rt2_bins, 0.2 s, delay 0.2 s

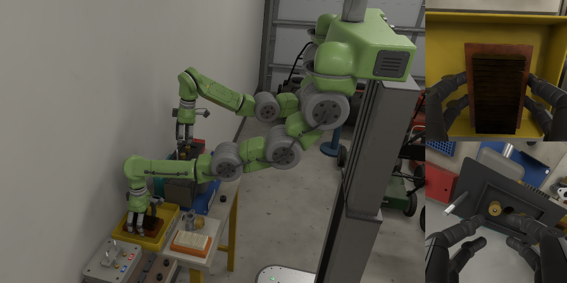R 567 -12 1104, 14 6 -99, -44 90 0, 29, tips 18 -23 146, 18 22 146, -18 22 146, -18 -22 146. L 629 265 897, 0 0 -100, 0 100 0, 72, tips 18 45 147, 18 -43 147, -18 -43 146, -18 45 146. Base. Camera 156 1040 1771, 23 -83 -51, -96 -27 0

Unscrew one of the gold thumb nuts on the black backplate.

0 128 128 128 128 128 128 197 128 128 128 128 128 128 128 128 128 128 128 128 128 129 124 128 128 128 139 128 128 128 128 128 128 128 128 128 128 128 128 128 128 128
